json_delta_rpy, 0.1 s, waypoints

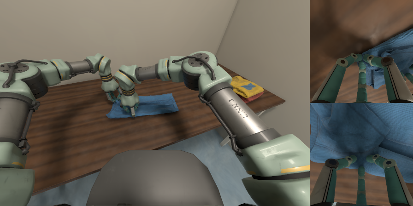R 499 136 820, 3 6 -100, -14 -99 -7, 28, tips 0 -22 147, 19 11 147, -19 11 146. L 599 258 821, -5 -3 -100, 21 -98 2, 3, tips 0 13 144, 7 -1 147, -8 -1 146. Base. Head 0 45. Camera 108 2 1286, 70 0 -71, 0 -100 0

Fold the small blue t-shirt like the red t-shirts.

{"right": {"position": {"x": -16.0, "y": -5.4, "z": -0.3}, "rotation": {"roll": 0.0, "pitch": 0.0, "yaw": 3.3}, "thumb": {"thumb_x": 0.0, "thumb_y": 1.2, "thumb_z": 0.2}, "index": {"index_x": 0.0, "index_y": 0.2, "index_z": 0.0}, "middle": {"middle_x": -0.9, "middle_y": 0.3, "middle_z": 0.7}}, "left": {"position": {"x": -23.5, "y": 0.3, "z": -0.1}, "rotation": {"roll": -0.6, "pitch": 0.6, "yaw": 3.0}, "grip": 0.28, "thumb": {"thumb_x": 0.0, "thumb_y": -26.5, "thumb_z": -17.7}, "index": {"index_x": -38.9, "index_y": 18.7, "index_z": -37.8}, "middle": {"middle_x": 37.4, "middle_y": 18.5, "middle_z": -36.7}}, "base": {"forward": 0.0, "left": -0.1, "turn_left": 0.0}}
